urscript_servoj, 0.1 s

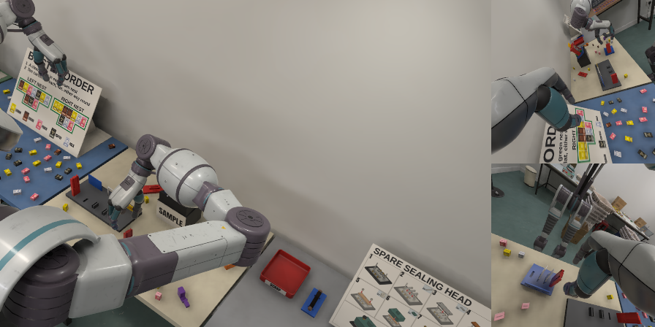R joints 83 25 -91 99 111 -89 -98, 471 29 142, -4 1 -100, -98 18 4, 34, tips 21 21 153, 22 95 154, 9 55 92. L joints 79 67 -57 70 113 -88 -73, 674 563 329, -1 0 -100, -26 96 0, 16, tips 22 -32 153, 23 -84 154, 9 -54 93. Torso joints 547. Base. Camera -224 -643 1274, 69 30 -66, 53 -83 17
servoj([1.4542, 0.4407, -1.5845, 1.7221, 1.9344, -1.5497, -1.7095]) # right
rq_move(183) # right
set_thumb([0.021, 0.021, 0.153]) # right
set_index([0.022, 0.095, 0.154]) # right
set_middle([0.009, 0.055, 0.092]) # right
servoj([1.3804, 1.1707, -0.9890, 1.2185, 1.9741, -1.5402, -1.2788]) # left
rq_move(220) # left
set_thumb([0.022, -0.032, 0.153]) # left
set_index([0.023, -0.084, 0.154]) # left
set_middle([0.009, -0.054, 0.093]) # left
set_torso([0.547])
set_base([0.000, 0.000, 0.0000])

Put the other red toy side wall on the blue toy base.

servoj([1.4748, 0.3390, -1.5866, 1.6440, 1.9532, -1.5578, -1.7017]) # right
set_thumb([0.021, 0.020, 0.153]) # right
servoj([1.3797, 1.1697, -0.9892, 1.2148, 1.9740, -1.5402, -1.2816]) # left
rq_move(219) # left
set_index([0.022, -0.084, 0.154]) # left
